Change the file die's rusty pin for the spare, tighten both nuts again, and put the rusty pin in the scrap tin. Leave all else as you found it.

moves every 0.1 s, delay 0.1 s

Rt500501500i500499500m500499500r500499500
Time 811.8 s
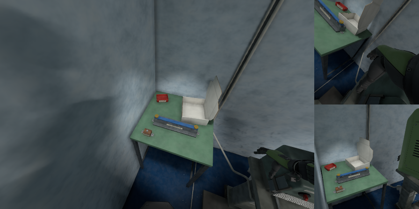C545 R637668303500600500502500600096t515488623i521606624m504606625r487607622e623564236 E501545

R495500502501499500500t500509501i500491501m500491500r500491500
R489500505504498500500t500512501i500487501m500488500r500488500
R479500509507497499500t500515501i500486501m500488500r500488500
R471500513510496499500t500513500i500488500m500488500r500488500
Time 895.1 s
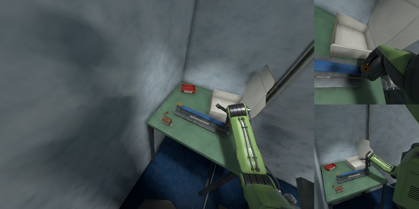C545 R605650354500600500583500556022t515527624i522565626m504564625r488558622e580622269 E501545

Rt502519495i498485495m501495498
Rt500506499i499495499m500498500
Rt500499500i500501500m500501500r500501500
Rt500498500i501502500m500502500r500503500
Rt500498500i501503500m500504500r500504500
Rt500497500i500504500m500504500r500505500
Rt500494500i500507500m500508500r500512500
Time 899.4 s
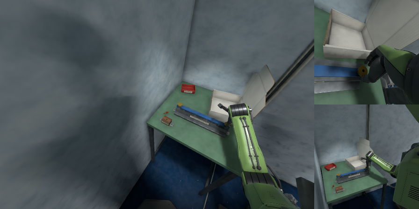C545 R607651357499600500584501555044t510515625i521573626m504573625r488574621e580621271 E501545

R471500510500487500500t503505499
R476500489t500502500
R495501474500504500500t499500500
R515500472501513500500
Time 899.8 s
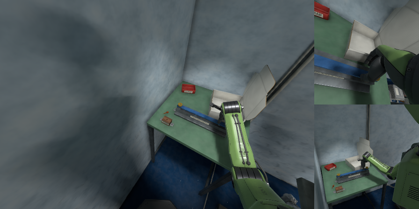C545 R596651361500600500572500569037t516521624i521573625m504573625r488574621e575623272 E501545

R524501470500518500500
R523502467499518501500r499493499
R514500475499513500500m499493499r500497500
Rr500499500
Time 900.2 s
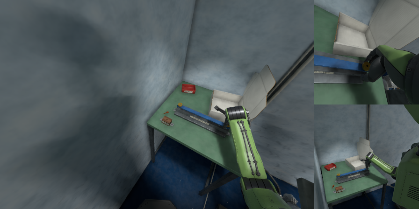C545 R603651350500600501584500554042t515520624i522579626m504575626r488574621e580623264 E501545

Ri499495499
Ri500499500m500501500
hold
hold
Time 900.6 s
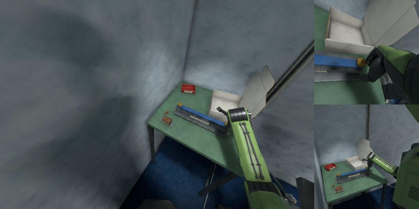C545 R605651348500600500587500550038t515520624i521573625m504573625r487573621e582623263 E501545

R511500506500502500500
R519500514500503500500
R510500526500496500500
R491500533500486500500
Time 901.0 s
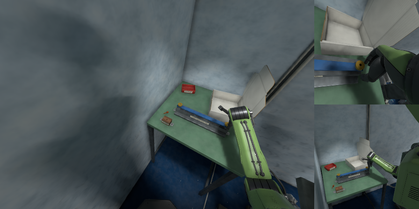C545 R609651351500600500588500548038t515520624i521573626m504574625r487573621e583622266 E501545

R475500535500481500500
R469499531501482499500t508507500
R471500511501487499500
R476500488t501502500
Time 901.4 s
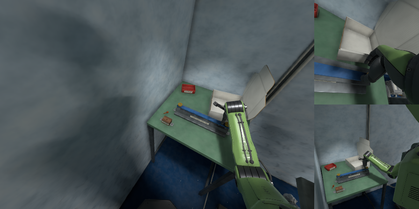C545 R602651363499600500576500566039t514519625i521573626m504574625r487573621e576621275 E501545

R495500474500505500500t499500500
R515500471500513501500
R524501470499518500500
R524502469499518500500m500498500r499493499
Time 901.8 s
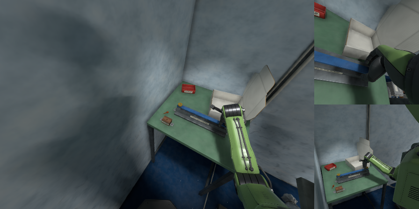C545 R599650357500600501577499564038t515521624i521573626m504575626r488580622e577624269 E501545

R526501482499515500500m500493499r500498500
R525500501499509500500
R509499522500497500500
R490500534500486500500
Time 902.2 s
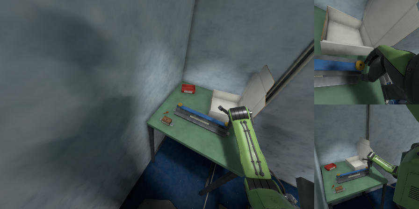C545 R608651351500600500588500548038t515520624i521574626m504573625r487573621e582622267 E501545

R476500535500481500500
R471498531501482500500t507506500
R472500510501488500500t504505500
R476500488t501501500
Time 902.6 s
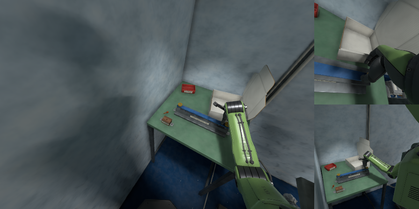C545 R600651364499600500574500568038t515520624i521573626m504573625r488573622e575622275 E501545

R495500474500504500500
R515500472500512500500
R525502470499517500500m500501500
R525502468499519501500r499493499
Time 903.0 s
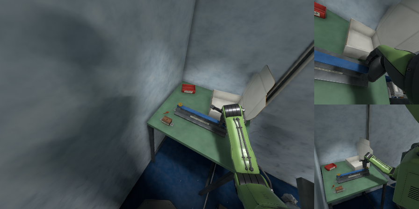C545 R599651357500600501577499564038t516520625i521573626m505574626r488580622e577624269 E501545

R525500482499515500500m499493499
R524500501499509500500r500500499
R510499523500497500500m500499500r500501500
R491500534500487500500
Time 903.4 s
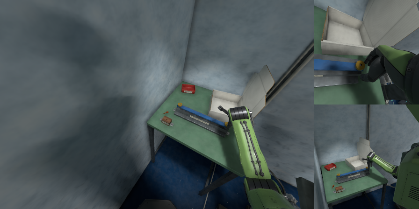C545 R608651351500600501588500548038t515520625i521574626m504573625r487573621e582622267 E501545

R476500535500481500500
R471499531501481499500t506507500
R471500510500487499500t503506500
R476500488t501502500
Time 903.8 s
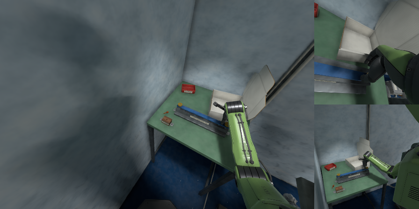C545 R602651363500600500575500566039t515519625i521573626m504573625r487574621e576621275 E501545

R496500474500505500500
R515500472501513500500t500499500
R524501470500518501500
R524502469499519501500r500493499
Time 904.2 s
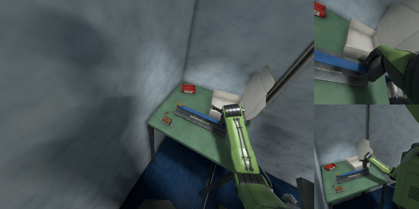C545 R599651357500600501577499564038t515521625i521573626m505575626r488579622e577624269 E501545

R525501482499515500500r500498500
R525500501m499496499
R510499522500497500500m500499500
R491500534500487500500
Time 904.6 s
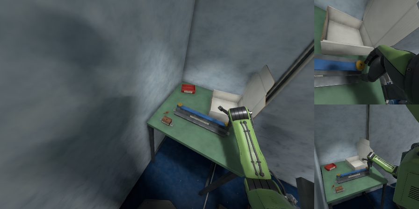C545 R608651351500600501588500548038t515521625i521574626m504573625r487574622e582622267 E501545

R476500535500481500500
R471498531501482499500
R471500511500487500500t503506500
R476501489t501503500
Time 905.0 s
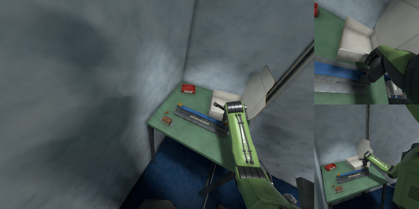C545 R602651363500600500575500566040t514518625i521573626m504573626r487574622e576621275 E501545

R495501474500504500500t500501500
R515500471501513500500
R524501470500518500500t500499500
R523502467499518500500r500493499
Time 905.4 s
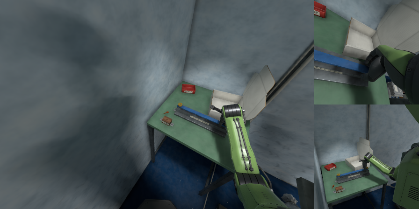C545 R599651357500600501577499564038t515521625i521573626m505574626r488579622e577624269 E501545

R514500475499513500500m499493498r500498500
hold
Ri499495499m500499500r500501500
Ri500499500m500501501
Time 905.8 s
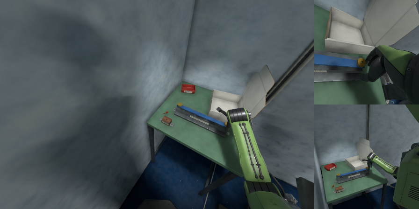C545 R604651348500600501587500550038t515521625i521574626m504573625r487573622e582624264 E501545

Rm500501500
hold
R506500503500501500500
R517500510500503500500
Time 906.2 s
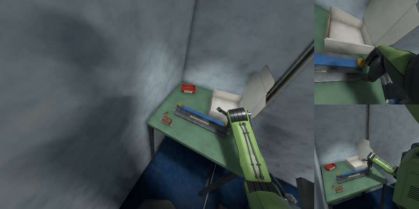C545 R605651348500600500587500550038t515520625i521573626m504573625r487574622e582623263 E501545

R516500520500500500500
R500500529500491500500
R481500534500483500500
R471498535501480500500
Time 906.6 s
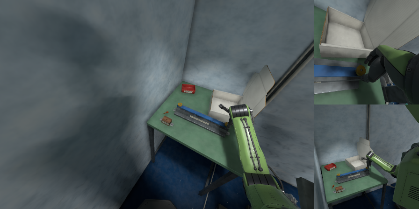C545 R609652355499600499585501552042t511517625i521573626m504573625r487574622e581621270 E501545

R470499523501484499500t506508499
R472501499501490500500t503506499
R485500480501500500500t504507499
R506500472500509500500t501502500
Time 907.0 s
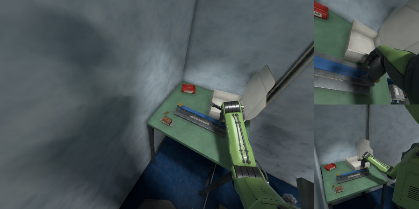C545 R597652363500600500572500570038t515520624i521573626m504573625r487574622e575623273 E501545

R521500471500515500500t499499500
R525501468499519500500r499494499
R525501474499517501500r500495499
R526501491499513500500m499494499r500499500
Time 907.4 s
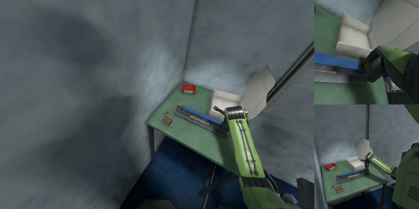C545 R602651352500600501582499557041t516521624i522577626m504578626r487575622e580624265 E501545

R517499513500503500500i499495499m500498500
R500499530500491500500i500499499
R482500535500483500500
R472499535501481500500i500501500
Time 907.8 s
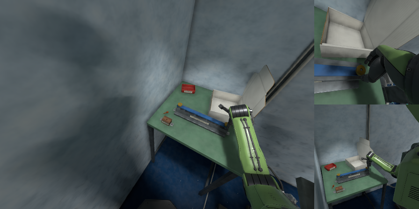C545 R608652355499600500585501553040t510518624i521572625m504573625r487574622e581621270 E501545

R469499523501484500500t511508501
R471500500500490500500
R486500481500499500500t505506500
R508500472500509500500t500502500
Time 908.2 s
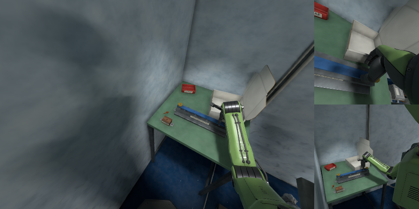C545 R597651363500600500572500570038t516520625i521573625m504573625r487574622e575623273 E501545

R522500470500516500500t498500500
R525502467499519500500t498499500
R525502473499517500500r500495499
R527501490499513500500m499493499r500499500
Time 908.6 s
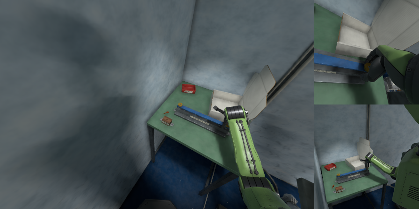C545 R602651352500600501582500557041t516521625i522577626m505579626r487575622e580624265 E501545

R518499513500503500500i499495500m500498500
R500499530500491500500i500499500
R482500536500483500500m500501500
R471499535501481500500
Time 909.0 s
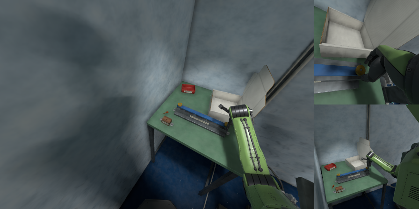C545 R609652355500600500585500553040t510518624i521573625m504572626r487574622e581621270 E501545

R469498523501484500500t510509500
R471500500500490500500
R486500481500499500500t505506499
R507500472500509500500t500502500
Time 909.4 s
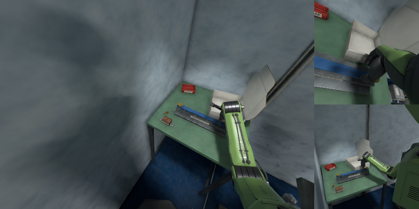C545 R597651363500600500572500570038t516520624i521573625m504573625r487574622e575623273 E501545

R522500470500516500500t498499500
R525502467499519501500
R519502470499516500500r500495499
R510501480499509500500m500493499r500499500
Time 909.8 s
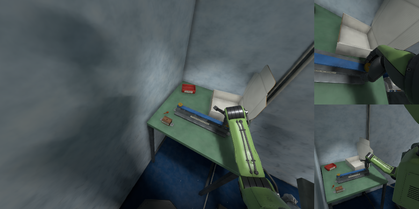C545 R602651352500600501582500557042t516521624i522577626m504579626r488575622e580624265 E501545

R502499493500503500500i499494499m500498499
Ri499497500
Ri500499500m500501500
hold
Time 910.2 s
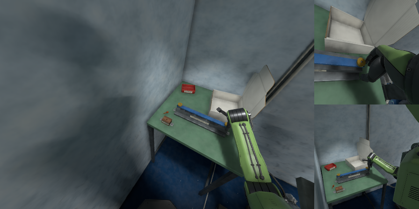C545 R605652348500600501586500550037t515521624i521573625m504573625r488574622e582624263 E501545

R501498500
R505494503500502500500i500501500
R508489506500503500500
R505488507502496497500
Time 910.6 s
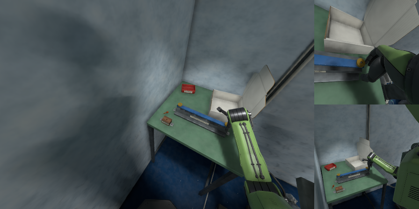C545 R606651348500600500587500549038t515520624i521573625m504573625r488574622e582623264 E501545

R498489507504488494500
R490490508505484493500
R485489511505483494500
R479490516505483495500
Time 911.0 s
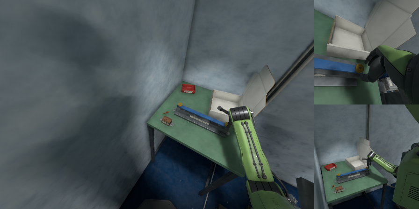C545 R606646352506600505580492559038t515520624i521573625m504573625r488574622e583623263 E501545

R474491519506483496500
R470493522507484497500
R467496523507484498500
R466499524507484498500
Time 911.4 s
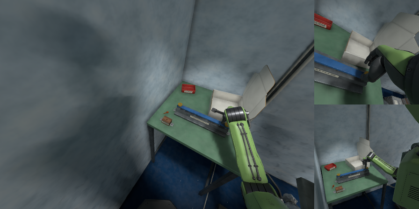C545 R596642359510598515563482575038t515520624i521573625m504573625r488574622e579625263 E501545

R466501525508484498500
R466501524509485498500
R466501524509486498500
R466501523510487497500
